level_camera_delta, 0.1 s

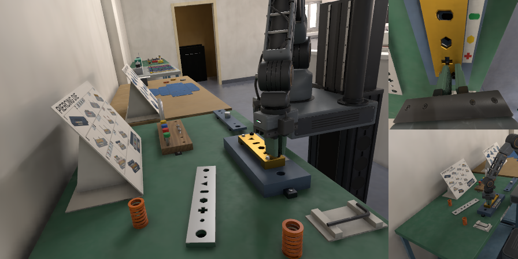R 179 293 589, 0 100 0, 92 0 38, 11. Base. Camera 371, -4 34 94, 99 11 0

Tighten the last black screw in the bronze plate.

R505500500500558500489 B500500500
